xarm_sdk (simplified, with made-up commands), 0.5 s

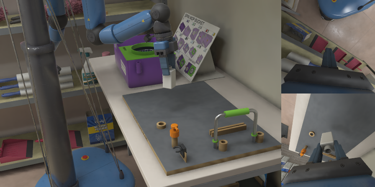R 202 -526 1004, 1 -18 -98, 94 35 -6, 39. L 73 431 671, 0 0 -100, -100 -3 0, 0. Base. Camera -602 -1446 1487, 53 74 -43, 80 -60 -6
right.set_servo_cartesian([201.6, -525.7, 1004.5, -176.6, 10.0, 110.9])
right.set_gripper_position(357)
left.set_servo_cartesian([73.1, 431.3, 671.0, 179.9, 0.1, -88.3])
left.set_gripper_position(0)
base.move(0.0, 0.0, 0.0)

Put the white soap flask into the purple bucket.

right.set_servo_cartesian([295.8, -443.8, 1031.5, -178.0, 11.9, 132.1])
right.set_gripper_position(324)
left.set_servo_cartesian([73.1, 431.4, 671.0, 179.9, 0.1, -88.3])
base.move(-0.1, -0.1, 0.0)
